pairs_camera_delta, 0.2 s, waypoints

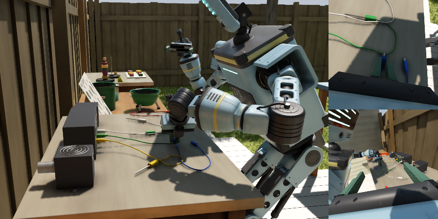R 72 -303 1695, -19 31 -93, -98 -11 17, 110. L 37 105 1198, -9 61 79, 99 -4 14, 12. Base. Camera 1281, 0 -97 -25

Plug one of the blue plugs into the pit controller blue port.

R: position x=+0 y=+0 z=+0 | L: position x=-32 y=-36 z=-20 rotation rx=-0.1 ry=-10.6 rz=-2.7 grip=-12 | base forward=+0 left=+0 turn_left=+0.0
